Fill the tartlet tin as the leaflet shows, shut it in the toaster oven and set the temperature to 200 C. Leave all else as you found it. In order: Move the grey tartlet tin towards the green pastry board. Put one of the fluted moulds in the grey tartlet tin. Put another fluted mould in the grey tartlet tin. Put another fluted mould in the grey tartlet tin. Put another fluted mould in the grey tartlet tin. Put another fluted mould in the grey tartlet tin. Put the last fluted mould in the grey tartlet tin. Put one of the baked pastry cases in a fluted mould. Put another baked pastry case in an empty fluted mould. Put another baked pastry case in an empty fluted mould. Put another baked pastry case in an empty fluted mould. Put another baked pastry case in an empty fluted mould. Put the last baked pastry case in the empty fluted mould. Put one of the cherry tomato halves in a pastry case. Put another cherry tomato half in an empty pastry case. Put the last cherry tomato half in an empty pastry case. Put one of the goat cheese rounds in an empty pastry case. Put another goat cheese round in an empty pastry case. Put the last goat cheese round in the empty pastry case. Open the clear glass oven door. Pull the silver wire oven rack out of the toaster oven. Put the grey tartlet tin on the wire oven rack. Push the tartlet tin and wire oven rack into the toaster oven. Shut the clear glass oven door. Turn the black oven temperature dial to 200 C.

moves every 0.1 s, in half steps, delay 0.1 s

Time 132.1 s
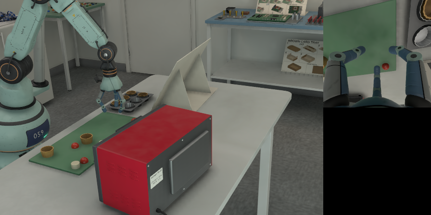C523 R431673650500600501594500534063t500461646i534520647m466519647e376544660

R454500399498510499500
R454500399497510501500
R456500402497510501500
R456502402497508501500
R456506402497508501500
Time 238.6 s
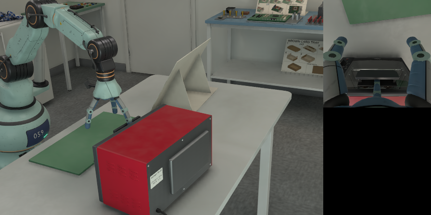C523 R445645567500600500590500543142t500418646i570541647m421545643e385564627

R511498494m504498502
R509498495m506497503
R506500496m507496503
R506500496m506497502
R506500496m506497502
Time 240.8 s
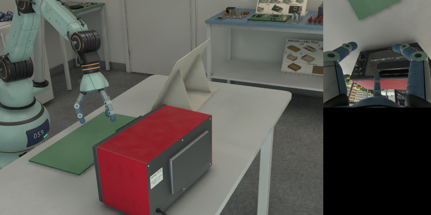C523 R435640559514595471599489513105t500443647i538522647m430540647e372549637

R480510475480522479500t500504500i489494500
R482508475482520475500t500505500i489494500
R484510476483520474500t500505500i489494500
R485510474485520474500t500505500i491495500
R485512474485518472500t500505500i495497500
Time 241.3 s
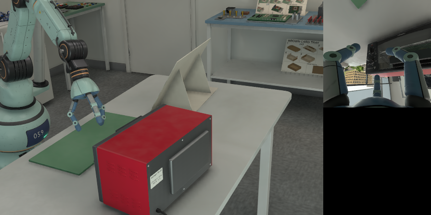C523 R431642552527583452594467496089t500450647i523514647m430540647e368546640

R486512475486516471500t500506500i497498500
R487510473489516469500t500511500
R489512474491514468500t500512500
R491514475492512467500t500512500
R492512473495510465500t500513500
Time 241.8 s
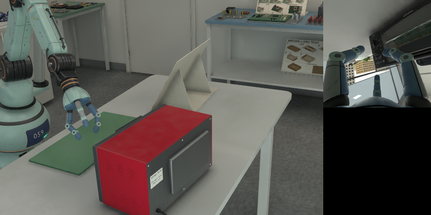C523 R429645545540569440582443489078t500463647i521512647m430540647e367546638

R493512474495508464500t500512500
R493512474495508464500t500505498i492496497m510494503
R495514474497508464500t500504500i499500500m504498500
R500512474500506463500t500502500m509495499
R500514474500504463500m506497498
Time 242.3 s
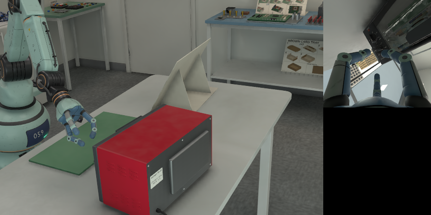C523 R428648537557549434554417485063t500476646i518511646m437536648e368551629

R499514476502502464500i502501500m508496499
R501514477502500464500m509495499
R503512477502498464500i501500500m510494500
R505514476502496462500m510494500
R505514476502496462500m511494500
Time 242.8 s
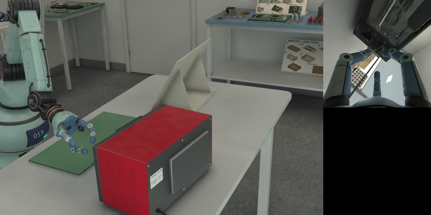C523 R429651530571529435523404482053t500477646i520511647m450529647e370561617

R505514478504494463500m510494500
R505512478504492465500m510494500
R506512481501490466500m510494500
R507512483502490468500m510494500
R505510487502492475500m510494500
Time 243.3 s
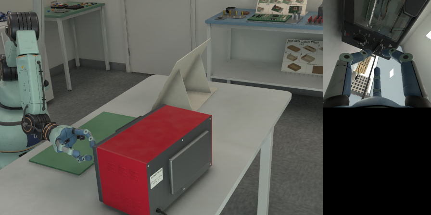C523 R431654525581506442493402479042t500477647i520511647m465520647e371575604

R503506493500496485500m510494500
R502502496499498491500m510494500
Rt500503499i497498499m504498499
R501500498t500511496i486492494m512493495
Rt500500501i500501500m504498500
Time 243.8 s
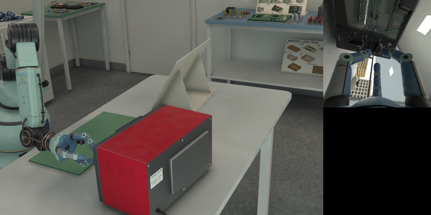C523 R432654524582500443485403479028t500480645i517509645m477513645e371579601

Rt500502499i496498498m506497498
Rt500494502i507504503m499501503
hold
R503500499i505503502
R517500490
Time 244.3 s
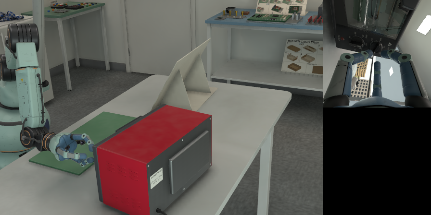C523 R432654524582500443485403479028t500478646i518510646m480512647e371579601

R530500480
R531502478
R527502481
R515500489
hold
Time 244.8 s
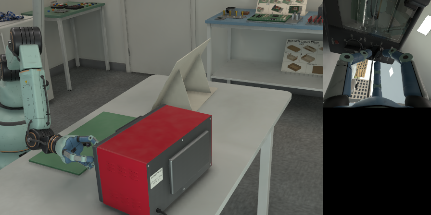C523 R439654519583500444485403479030t500477646i520512647m480512647e373582601

R500500500
Rt500505500i496497500m505497499
hold
Rt500502500i496497500m505497500
Rt500499500i499500500m504497500
Rm504498500
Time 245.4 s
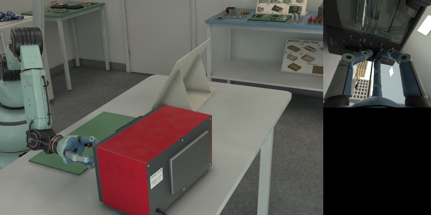C523 R439655519582500443486403479024t500479647i518510647m485509647e373582601

Rm505497500
hold
Rt500504498i495497498m503498498
Rt500508497i491494496m507496496
Rt500508497i490494495m508495495
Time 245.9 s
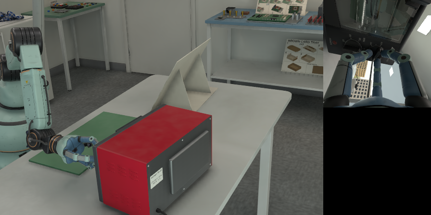C523 R439654519582500443485403479015t500481646i513508646m489507646e373582601

Rt500507498i492495496m508495495
Rt500506498i493495496m508494495
Rt500506497
Rt500507497i493494496m508492495
Rt500508497i493493496
Rt500509496i492493495m509491494
Rt500510495i491492494m510490493
R500500500499500502500t500511495
R500500500488500508500
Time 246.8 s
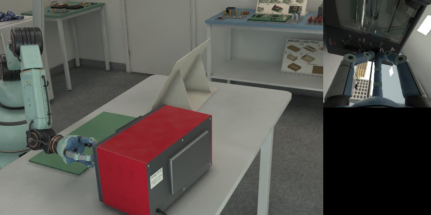C523 R439654519582500443485403479006t500485645i508506644m494506644e373582601

R501500503474500517500
R501502503458500528500
R501502503448500537500i492491495m509490493
R501502503442500541500
R501502503440500542500
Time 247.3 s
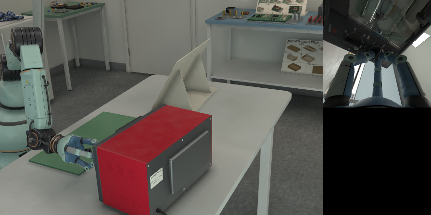C523 R439654519582500443509401513006t500486645i507506644m494506644e374582601

R501502503440500541500
R502504501443500539500i493490494m509489493
R502504501455500531500
R500504500469500522500
R500504500485502511500
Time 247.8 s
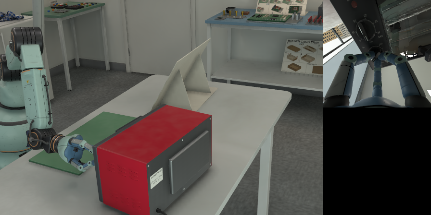C523 R439654520583500444539428557006t500486645i507506644m494506645e374582601

hold
hold
R498502499t500509496i495493496m507492495
R496502500t500503499i498497499m502497499
R495502502t500499500i501501500m499500500
R489502506t500497500i503501500m497501500
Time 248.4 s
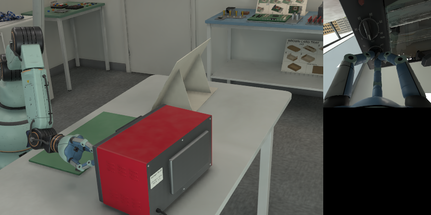C523 R439654520582500443541432560008t500484646i508507645m493506646e374582601

R469502518t500495500i505502500m496502500
R450500532t500487500i515506501m484508500
R444498538t500490501i514506502m485507501
R450498534
R467500523500498500500
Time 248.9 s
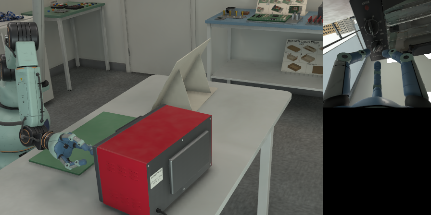C523 R427655528582500443542431560038t500473647i522513646m477514646e370577602

R482500512
R492500503
R497500501i501500500
hold
hold
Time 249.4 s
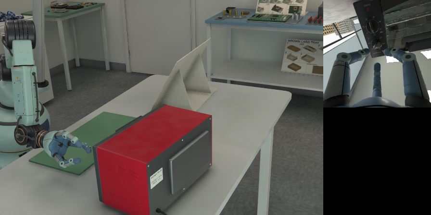C523 R425655529583500444541431560039t500472647i524514646m476514646e368576602

hold
hold
hold
hold
hold
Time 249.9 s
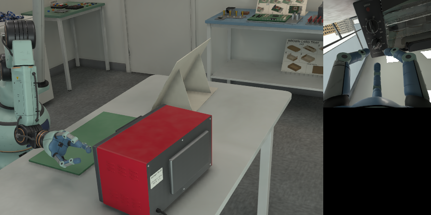C523 R425655529583500444541431560040t500472647i524514646m476514646e368576602

hold
